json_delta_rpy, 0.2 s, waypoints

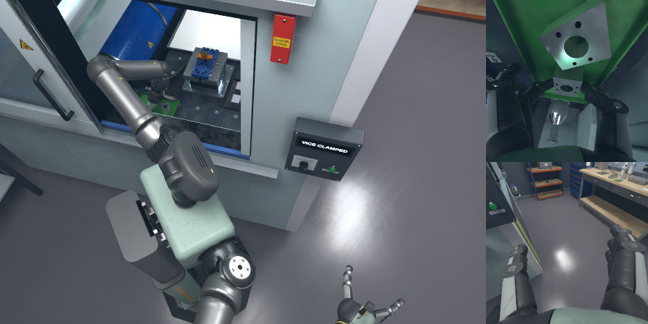R 399 -454 365, 90 27 -35, 32 -94 9, 126, tips 0 -75 145, 23 74 147, 0 74 147, -23 74 147. L 128 734 28, -23 36 -90, -69 -72 -11, 38, tips 0 29 144, 23 -78 145, 0 -27 147, -23 -78 145. Base. Camera 22 -381 1349, 23 41 -88, 88 -48 0

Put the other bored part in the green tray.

{"right": {"position": {"x": 0.1, "y": 0.4, "z": 0.2}, "index": {"index_x": 0.0, "index_y": -0.1, "index_z": 0.0}, "middle": {"middle_x": 0.0, "middle_y": -0.1, "middle_z": 0.0}, "ring": {"ring_x": 0.0, "ring_y": -0.1, "ring_z": 0.0}}, "left": {"position": {"x": 0.2, "y": 0.6, "z": 4.2}, "grip": 0.32, "thumb": {"thumb_x": 0.0, "thumb_y": 3.0, "thumb_z": 0.0}, "index": {"index_x": 0.0, "index_y": 0.3, "index_z": 0.1}, "middle": {"middle_x": 0.0, "middle_y": -2.0, "middle_z": 0.0}, "ring": {"ring_x": 0.0, "ring_y": 0.1, "ring_z": 0.1}}, "base": {"forward": -0.1, "left": -0.1, "turn_left": 0.0}}
